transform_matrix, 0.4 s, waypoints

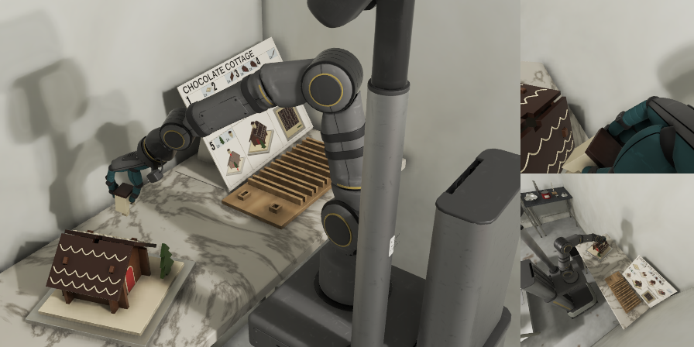R 510 161 213, 17 5 -98, 93 32 17, 22, tips 14 22 104, 18 57 106, 4 57 105. Base. Camera -401 836 946, 54 -66 -53, -79 -62 -3
matrix: -0.319 0.933 0.165 0.510 0.948 0.315 0.051 0.161 -0.004 0.173 -0.985 0.213; gripper: 0.022; thumb: 0.014 0.022 0.104; index: 0.018 0.057 0.106; middle: 0.004 0.057 0.105
base: 0.000 0.000 0.000

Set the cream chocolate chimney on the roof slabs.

matrix: -0.360 0.913 0.191 0.511 0.933 0.353 0.072 0.237 -0.002 0.204 -0.979 0.210; gripper: 0.007; thumb: 0.014 0.031 0.102; index: 0.018 0.052 0.105; middle: 0.004 0.054 0.104
